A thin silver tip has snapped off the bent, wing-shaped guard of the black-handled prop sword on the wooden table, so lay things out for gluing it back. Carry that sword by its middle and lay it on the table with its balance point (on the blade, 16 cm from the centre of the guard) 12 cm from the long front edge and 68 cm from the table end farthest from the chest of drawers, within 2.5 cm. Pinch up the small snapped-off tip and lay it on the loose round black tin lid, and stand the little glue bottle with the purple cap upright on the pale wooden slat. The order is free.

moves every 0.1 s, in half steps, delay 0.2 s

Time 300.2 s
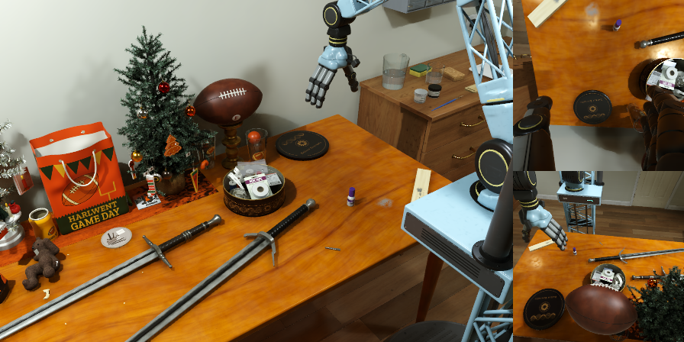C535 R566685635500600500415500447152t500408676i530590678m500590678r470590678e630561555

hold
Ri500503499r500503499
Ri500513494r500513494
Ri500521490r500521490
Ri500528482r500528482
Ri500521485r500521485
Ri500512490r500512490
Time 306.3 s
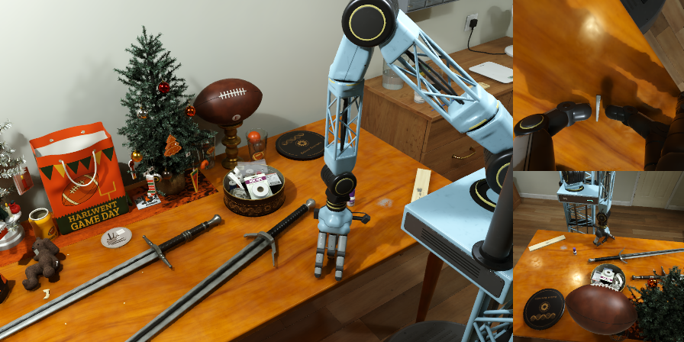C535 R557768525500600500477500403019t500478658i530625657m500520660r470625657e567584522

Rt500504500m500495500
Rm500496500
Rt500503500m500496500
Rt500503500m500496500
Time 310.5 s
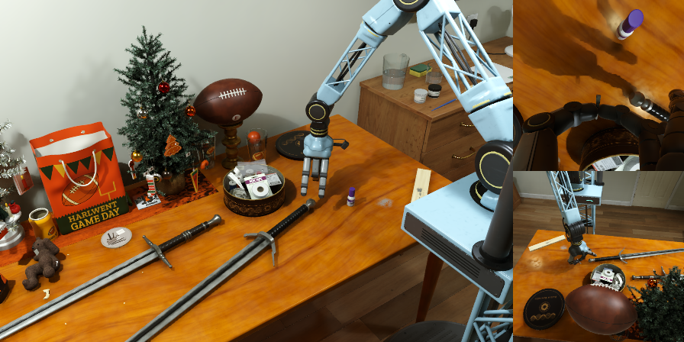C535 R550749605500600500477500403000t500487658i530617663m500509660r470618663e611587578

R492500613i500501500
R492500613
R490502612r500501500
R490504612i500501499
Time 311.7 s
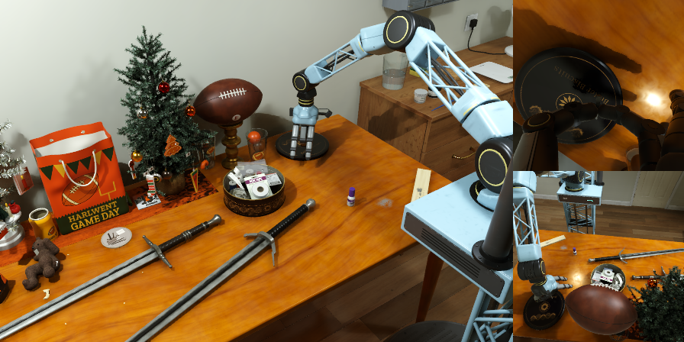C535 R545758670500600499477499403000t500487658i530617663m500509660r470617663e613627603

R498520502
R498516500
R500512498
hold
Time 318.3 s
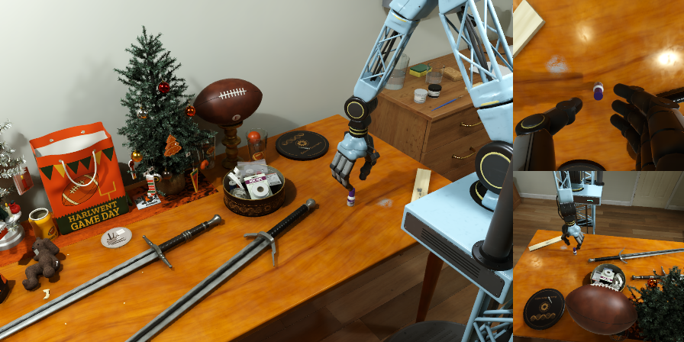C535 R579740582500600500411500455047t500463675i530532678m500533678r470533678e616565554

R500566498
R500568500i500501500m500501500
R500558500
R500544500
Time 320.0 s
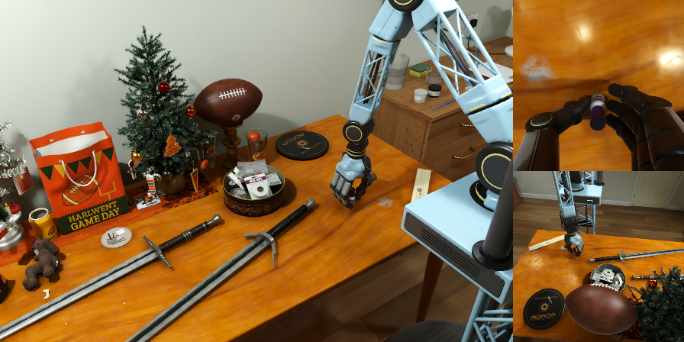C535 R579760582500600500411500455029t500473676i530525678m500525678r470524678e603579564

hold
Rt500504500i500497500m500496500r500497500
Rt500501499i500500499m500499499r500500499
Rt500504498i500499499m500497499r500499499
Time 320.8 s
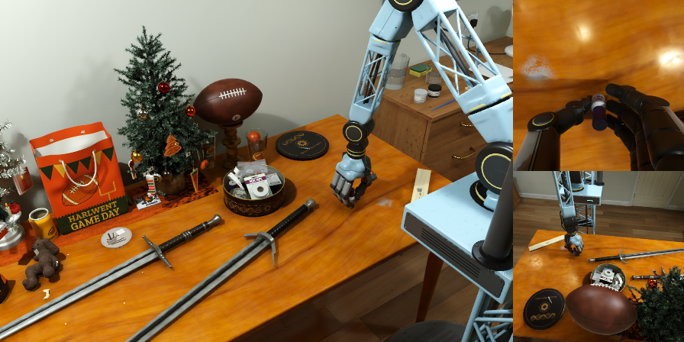C535 R579760582500600500411500455022t500477675i530519677m500522678r470519677e603579564

R500472500i500499500m500493498r500499500
R500466500i500499500
R500472500r500499500
R500484500
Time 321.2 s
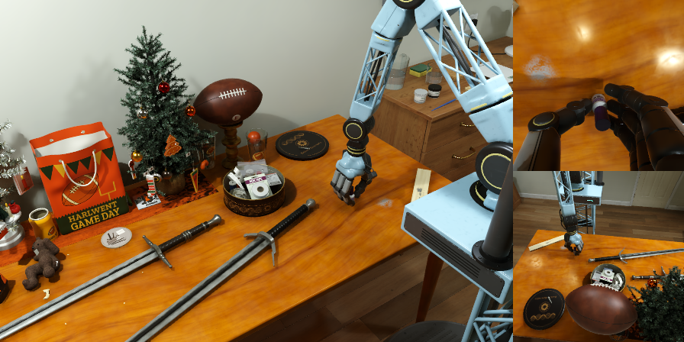C535 R579756582500600500411500455021t500478675i530518677m500523678r470518677e606575562

Ri500499500
hold
hold
R518500502
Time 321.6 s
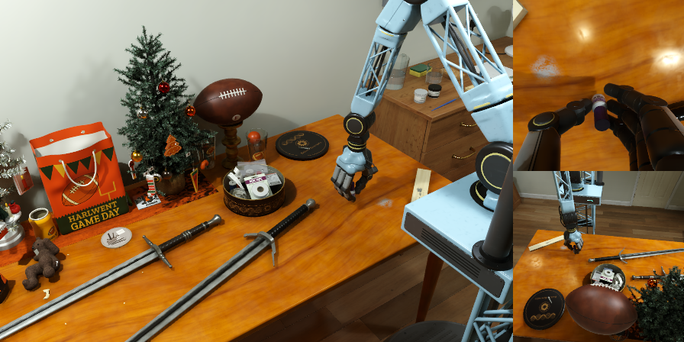C535 R579753582500600500411500455021t500478675i530517677m500523678r470517677e608574561

R538500502
R563500503
R577500502
R585500502
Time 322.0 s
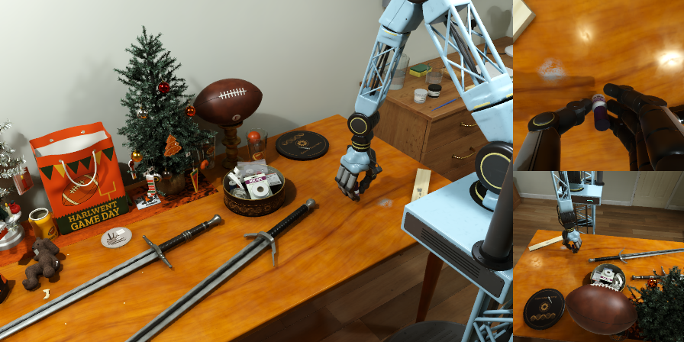C535 R588753582500600500411500455021t500478675i530516677m500523678r470517677e611573562

R590500501
R592500501
R593500504
R593500506500500498500
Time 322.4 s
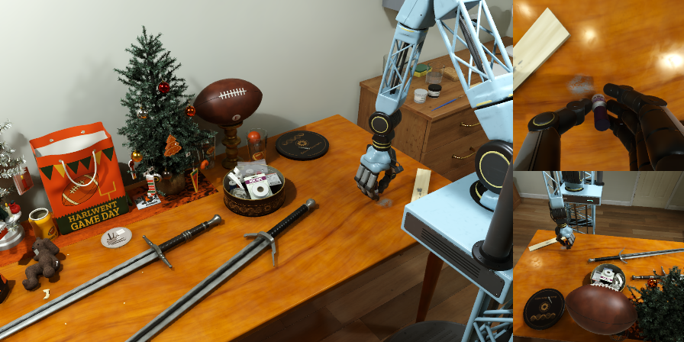C535 R604754583499600500411499455021t500478675i530516677m500523678r470517677e621571566

R591500503
R591500503
R591500503
R585502504
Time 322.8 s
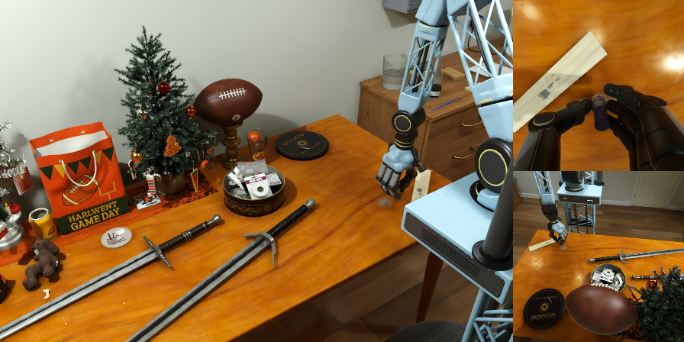C535 R626754584500600500411500455021t500478675i530516677m500523678r470517677e632570569

R573504501
R553510501m500492498r500499500
R535514501
R516516501
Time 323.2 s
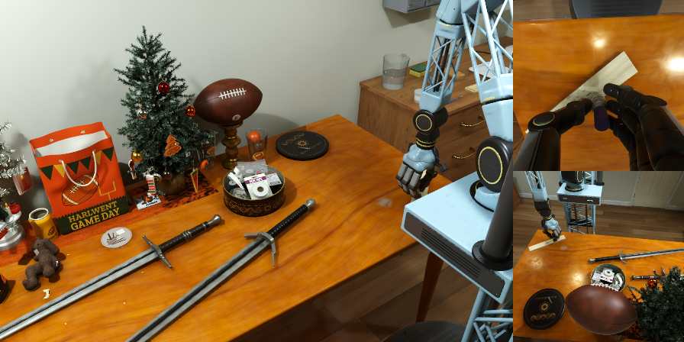C535 R638755584500600500411500455021t500478675i530516677m500523678r470517677e643570572

R506514501t500503500m500494498
R500508500t500501500m500498499
Rt500500499m500501500r500501500
Rt500500499i500501500
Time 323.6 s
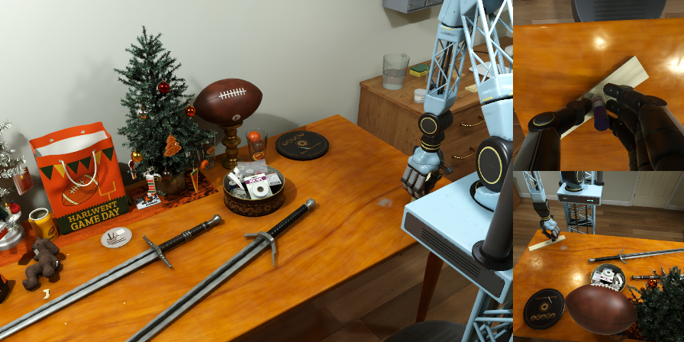C535 R640757584500600500411500455022t500477675i530516677m500522678r470516677e642573574

Rt500499499i500502500m500501500r500502500
Rm500501500r500502500
Rt500497500i500504500m500503500r500504500
Rt500492501i500510501m500507500r500510501
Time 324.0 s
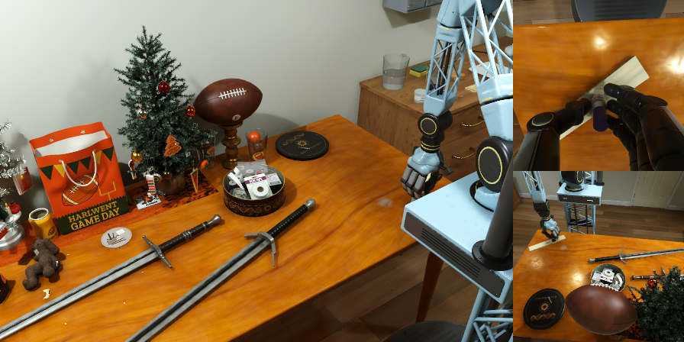C535 R640757584500600500411500455025t500476674i530518677m500524678r470518677e641573574

Rt500489501i500513501m500509500r500513501
Rt500490501i500512501r500512501
hold
Ri500504500r500504500
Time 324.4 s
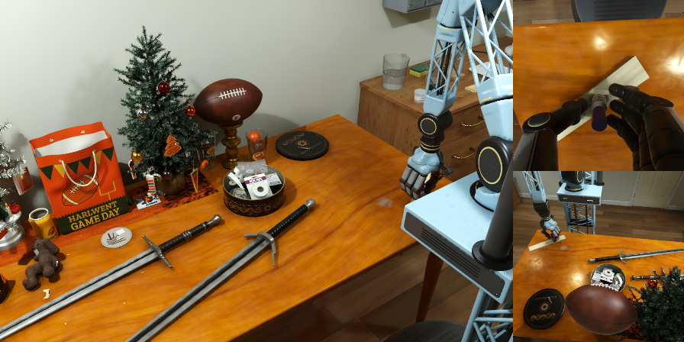C535 R640757584500600500411500455043t500467675i530531678m500533678r470531678e641573574

hold
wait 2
R500482500
R500460500
R497432497
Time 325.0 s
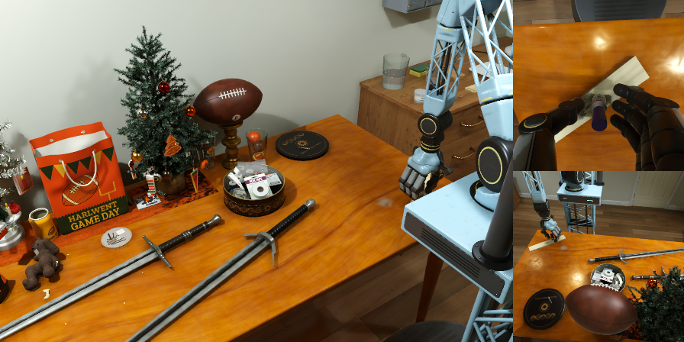C535 R640757584500600500411500455046t500465676i530533678m500534678r470533678e642572573

R485420493
R454436478500508500500
R418464462500514502500t500498500i500502500m500501500r500502500
R396490453498520502500t500494500i500505500m500505500r500506500
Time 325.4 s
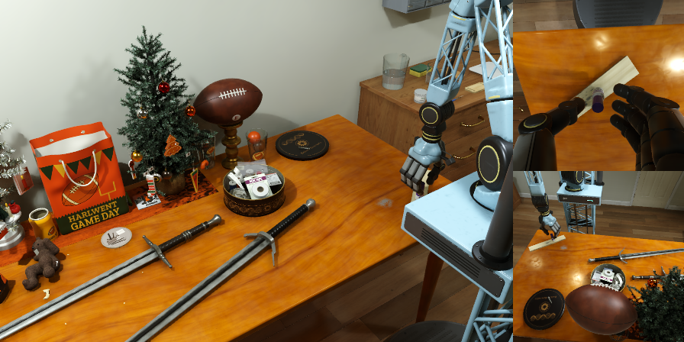C535 R638743583500600501411501455046t500465676i530533678m500534678r470533678e649561559

R394500451498522500500t500491500i500509500m500508500r500509500e423498479
R396506449500522500500t500491500i500509500m500509500r500509500e424504484
R394508449500522502500e430506485
R398506451500522502500e437508487
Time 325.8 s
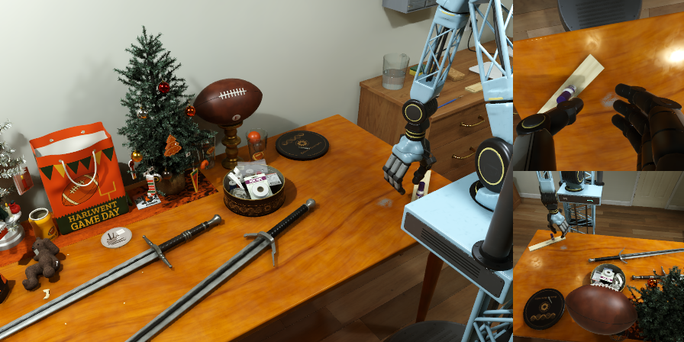C535 R618741574501600500405501469056t500459676i530539678m500539678r470539678e633559553

R403506455500520502500e440508485
R403506455500520502500
R401506454500520502500
R400506452500522502500
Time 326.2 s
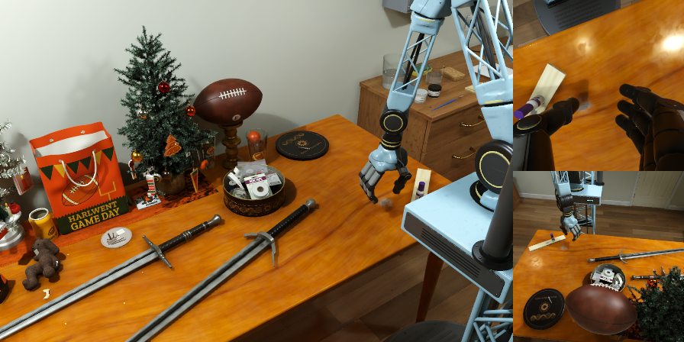C535 R595743563500600500401500485065t500455675i530543678m500543678r470543678e619561549

R398506451500522502500
R396506451500522502500
R396508451498522500500
R396508451498522500500
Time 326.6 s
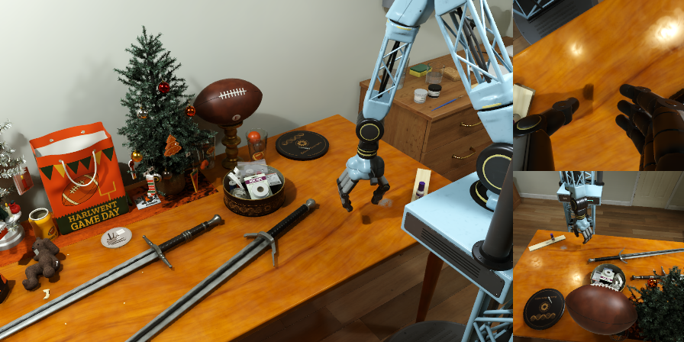C535 R574744553500600500400500501065t500455675i530543678m500543678r470543678e604563541

R396506451500522502500
R396506449500522502500
R396506449500522502500
R396506453500522502500
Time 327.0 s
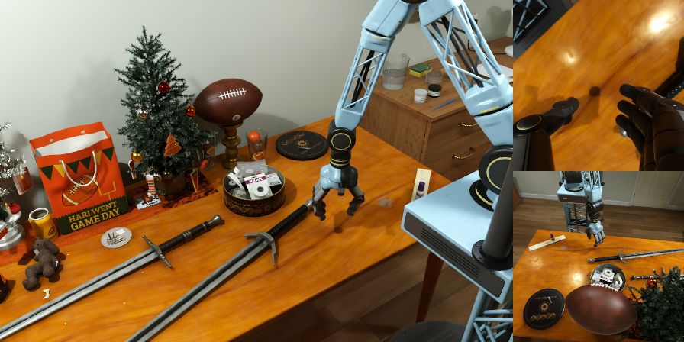C535 R555745544501600500401501515065t500455675i530543678m500543678r470543678e591568533

R396506451500522502500
R396506451500522502500
R396506451502522502500
R398506451502522500500
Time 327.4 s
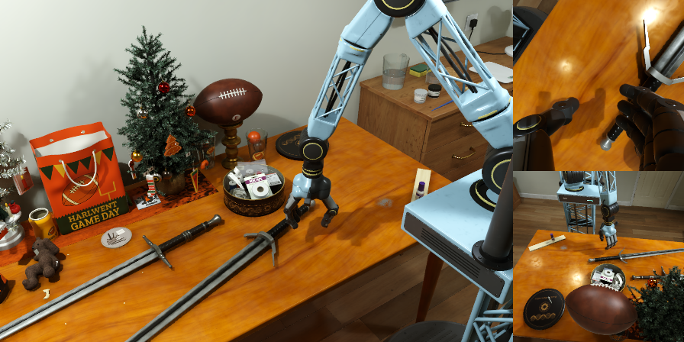C535 R531747532500600499406500533065t500455675i530543678m500543678r470543678e579573525

R396506449500522500500
R396506451500522502500
R396506453500522502500
R396506451500522502500
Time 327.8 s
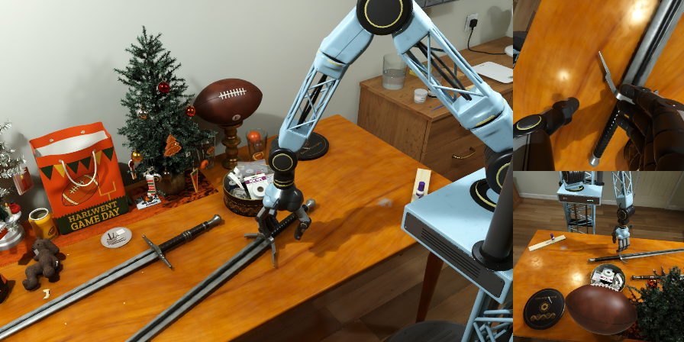C535 R510748522501600500412501548065t500455675i530543678m500543678r470543678e569580515

R396506451502522502500
R401506454502520502500
R411504456500518502500
R429504466500516502500
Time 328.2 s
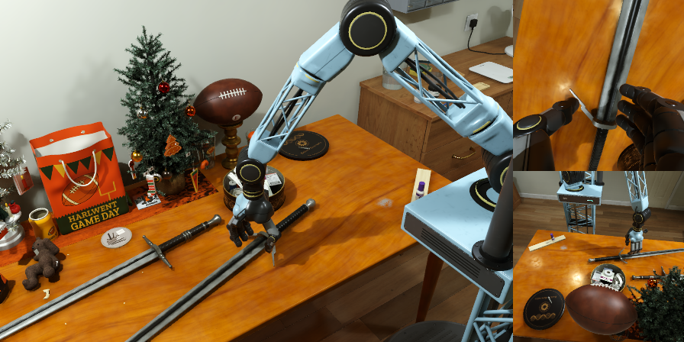C535 R491749513501600500420500560065t500455675i530543678m500543678r470543678e559589506

R448504477500512502500
R470500485
hold
hold
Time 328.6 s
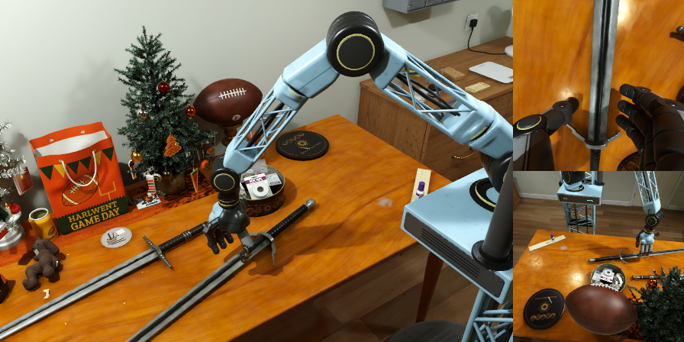C535 R478750507501600500426501568065t500455675i530543678m500543678r470543678e554595502

hold
R500516500
R500532498
R500546498
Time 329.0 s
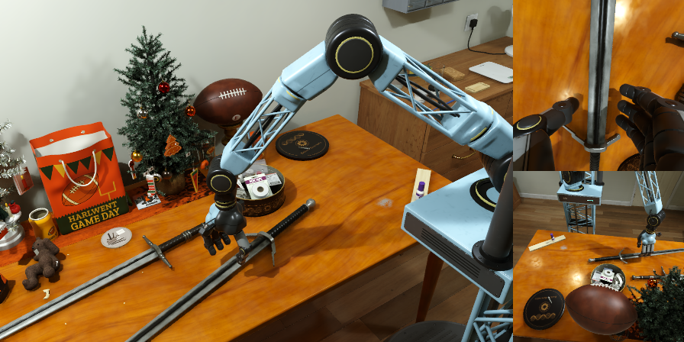C535 R477751506500600500426500568065t500455675i530543678m500543678r470543678e554595502

R500548498
R500540500
R500528500
R500518500
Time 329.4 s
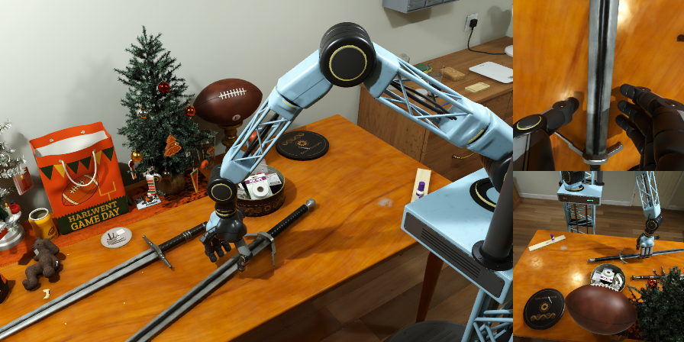C535 R477760506500600500426500568065t500455675i530543678m500543678r470543678e550601502

R502516500
R502512500
hold
hold
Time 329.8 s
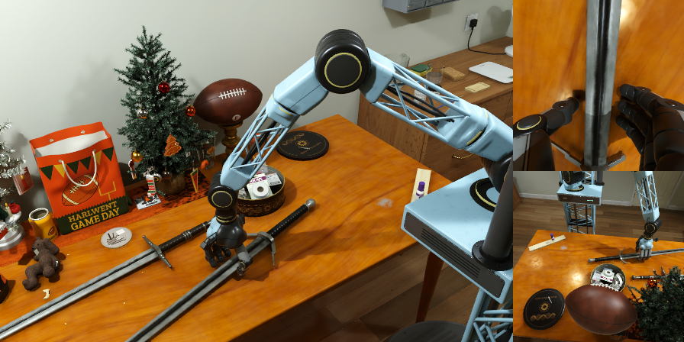C535 R477763506500600500426500568065t500455675i530543678m500543678r470543678e548603502

Rt500502500i500498500m500498500r500498500
Rt500505500i500495500m500495500r500495500
Rt500508500i500491500m500491500r500491500
Rt500511500i500489500m500488500r500489500
Rt500512500i500488500m500488500r500488500
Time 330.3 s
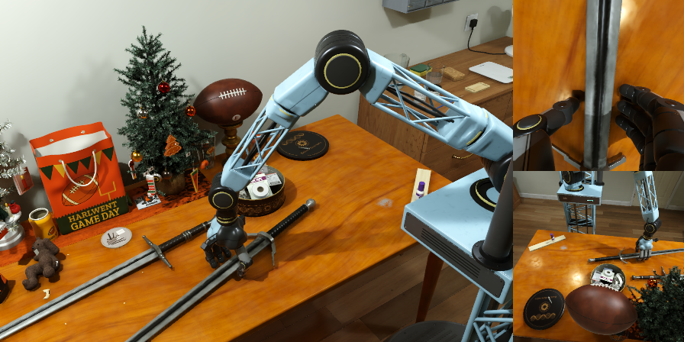C535 R477763506499600500426500568062t500457676i530541678m500542678r470541678e548603502

Rt500501500i500499500m500499500r500499500
Rt500507498i500496499m500496499r500497499
Rt500514496i500493498m500494498r500493498
Rt500523493i500488497m500488497r500488497
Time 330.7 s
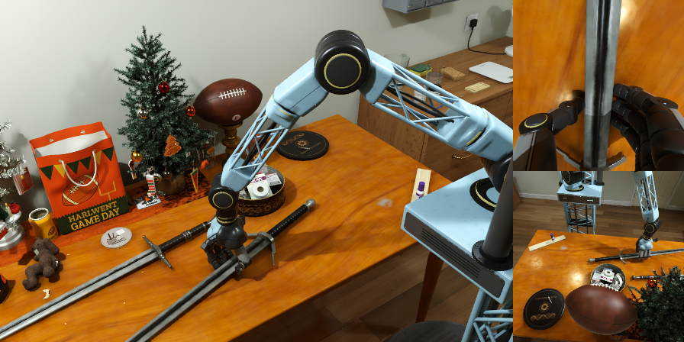C535 R477763506500600500426500568045t500465676i530532678m500533678r470533678e548603502

hold
R500500500t500521493i500487497m500488497r500487497
R500492500i500486497
R500484500
R500474500i500487497m500488497r500487497
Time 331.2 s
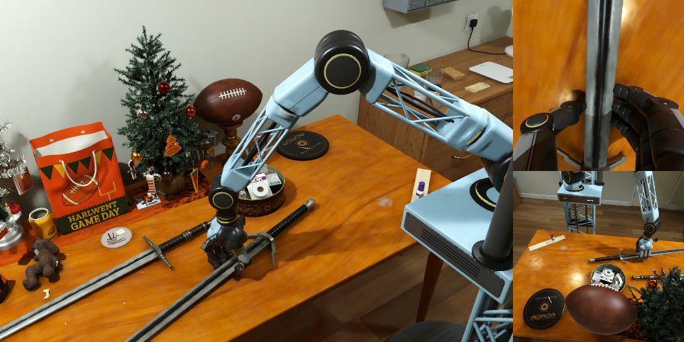C535 R477764506500600500426500568040t500468675i530531678m500531678r470532678e548603502

R500470500
R500466500
R500466500
R500476500
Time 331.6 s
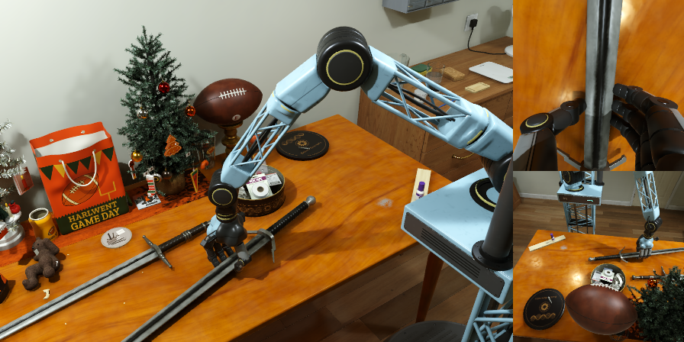C535 R477759506500600500426500568040t500468675i530531678m500531678r470531678e551600502

hold
hold
R504498491500504500500
R509498479500508500500
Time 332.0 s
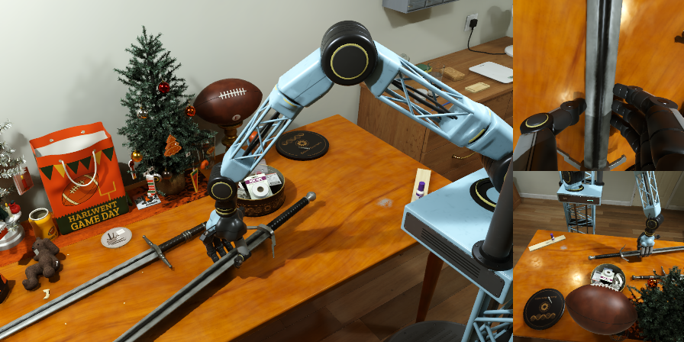C535 R477756506500600500426500568040t500468675i530531678m500531678r470531678e552598502

R514498464502512500500
R518498453502516500500
R522500445500518500500
R520500445500520500500
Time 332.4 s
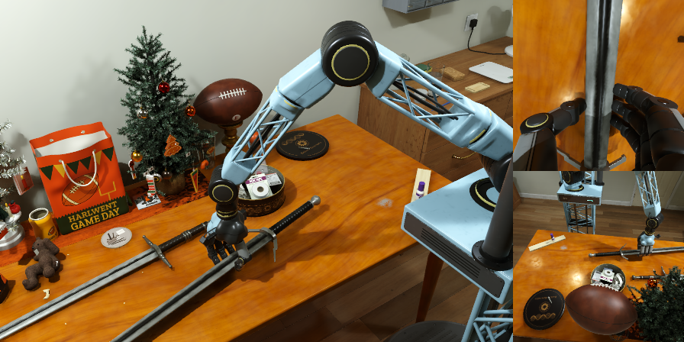C535 R479756501500600500431500572040t500468675i530531678m500531678r470531678e552597496

R522502445500520500500
R520502445500520500500
R518510455500516500500
R513520466500510500500
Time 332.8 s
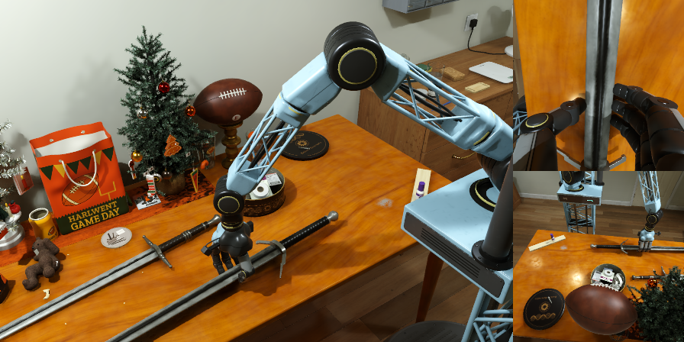C535 R484757488500600500443500582040t500468675i530531678m500531678r470531678e553595487

R509524479
R504520491
R500516498
R500514500
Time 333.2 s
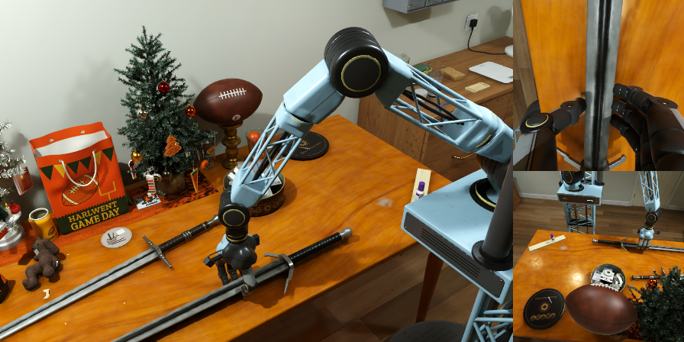C535 R485761483500600500447500585040t500468675i530531678m500531678r470531678e552597483

hold
R502500500500502500500
hold
hold
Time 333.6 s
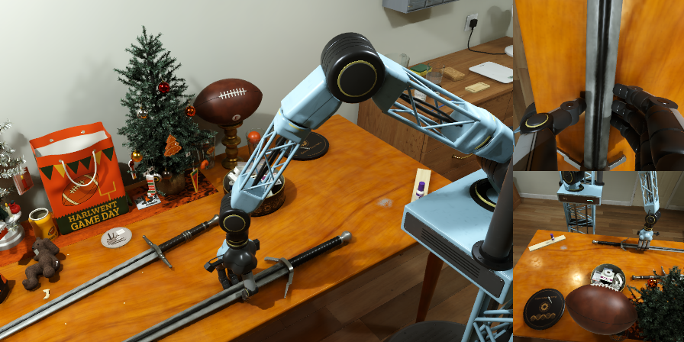C535 R485764483500600500447500585040t500468675i530531678m500531678r470531678e551599483

R500500502t500516495i500490497m500491498r500490497
Rt500505498i500497499m500497499r500497499
Rt500499500i500501500m500501500r500501500
hold
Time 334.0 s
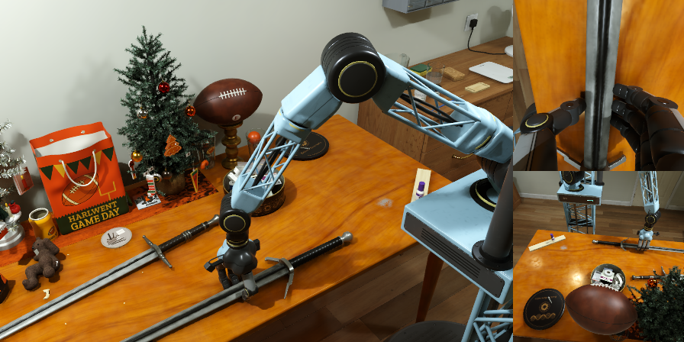C535 R485764483500600500448500585041t500467675i530531678m500531678r470531678e551599483

Ri500501500m500501500r500501500
Rt500500499i500501500m500501500r500501500
Rt500498500i500504500m500504500r500504500
Rt500493500i500509500m500507500r500507500
Rt500491500i500511500m500507500r500508500
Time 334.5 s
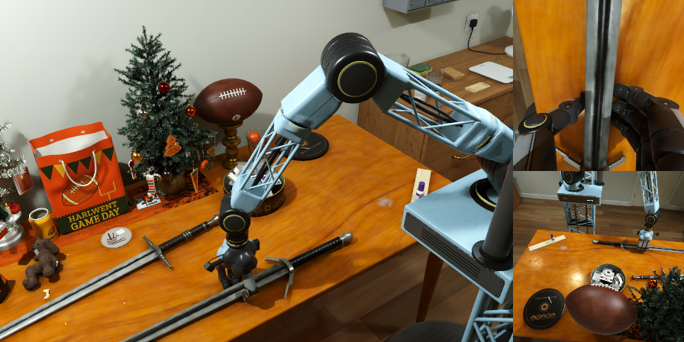C535 R485764483500600500448500585045t500465675i530533678m500533678r470533678e551599483

Rt500492500i500510500
Rt500496500i500507500
Rt500499501i500503501
R502498500i500500501
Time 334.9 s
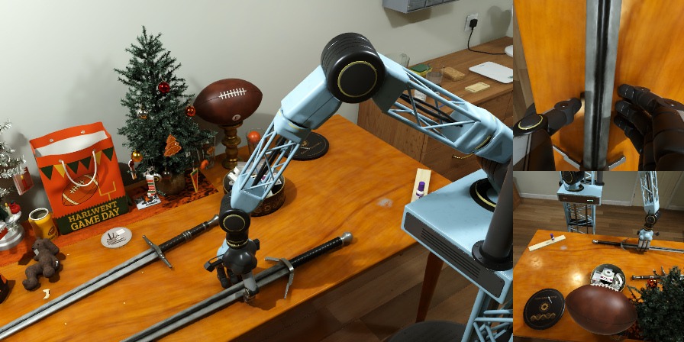C535 R485764483500600500448500585059t500457675i530543678m500540678r470540678e551599483

R502488500i500498501
R500474500t500497500i500499500m500503500r500503500
R500454500t500494500i500503499m500507500r500506500
R500438500t500490500i500507499m500510500r500509500
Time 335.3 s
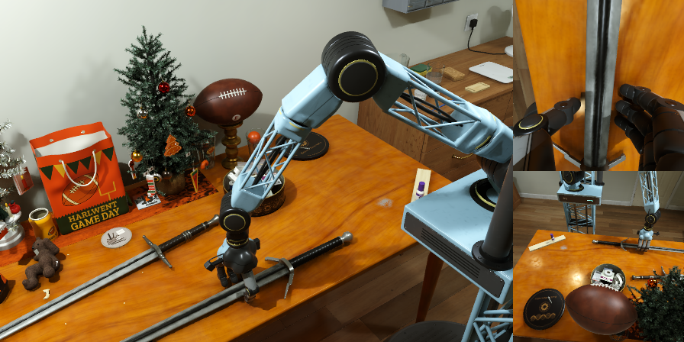C535 R485761483500600500448500585060t500457676i530543679m500540678r470541678e552597483

R502420500t500488500i500510499m500512500r500511500
R500408500t500489500i500510500m500510500r500510500
R500406500
R500416500
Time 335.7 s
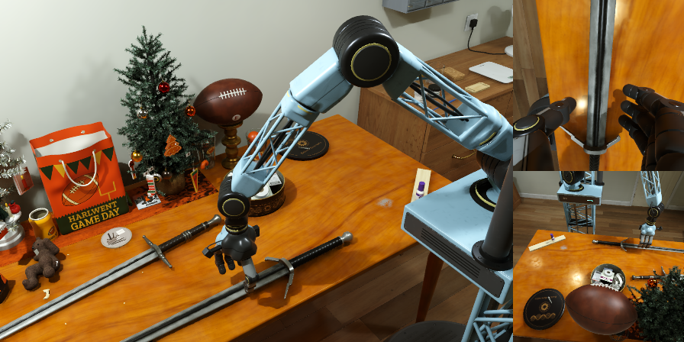C535 R485746483499600500448500585083t500446676i530552678m500552678r470552678e559587483

R500436500
R500456500
R500478500
hold
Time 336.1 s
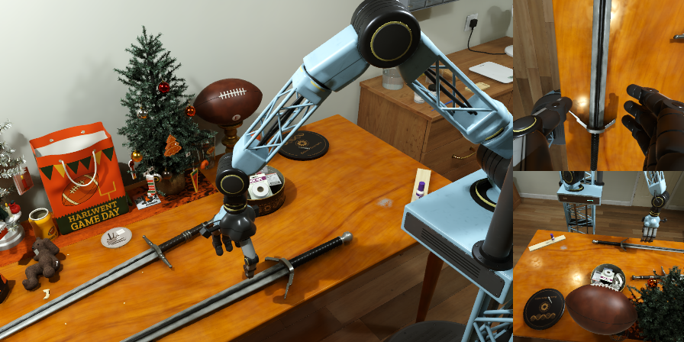C535 R485732483499600500448500585089t500443676i530555678m500555678r470555678e566580483

hold
hold
hold
hold
